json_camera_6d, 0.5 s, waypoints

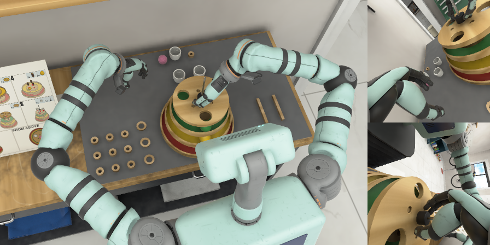R 55 -78 1190, -43 14 89, -58 72 -39, 35, tips 13 16 105, 20 63 105, 6 63 106. L -150 -131 1224, -5 45 89, -71 61 -35, 44, tips 12 -11 105, 20 -68 106, 5 -67 105. Base. Camera 1226, 5 -45 -89
{"right": {"position": [0.055, -0.078, 1.190], "rotation": [0.692, 0.685, 0.227, -0.580, 0.715, -0.391], "gripper": 0.035, "thumb": [0.013, 0.016, 0.105], "index": [0.020, 0.063, 0.105], "middle": [0.006, 0.063, 0.106]}, "left": {"position": [-0.150, -0.131, 1.224], "rotation": [0.701, 0.653, -0.287, -0.712, 0.610, -0.348], "gripper": 0.044, "thumb": [0.012, -0.011, 0.105], "index": [0.020, -0.068, 0.106], "middle": [0.005, -0.067, 0.105]}, "base": [0.000, 0.000, 0.000]}

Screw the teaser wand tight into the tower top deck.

{"right": {"position": [0.055, -0.078, 1.190], "rotation": [0.692, 0.685, 0.226, -0.580, 0.715, -0.391], "gripper": 0.007, "thumb": [0.014, 0.030, 0.103], "index": [0.020, 0.054, 0.105], "middle": [0.006, 0.052, 0.104]}, "left": {"position": [-0.150, -0.131, 1.224], "rotation": [0.701, 0.654, -0.287, -0.712, 0.610, -0.349], "gripper": 0.044, "thumb": [0.012, -0.011, 0.105], "index": [0.020, -0.068, 0.106], "middle": [0.005, -0.067, 0.105]}, "base": [0.000, 0.000, 0.000]}
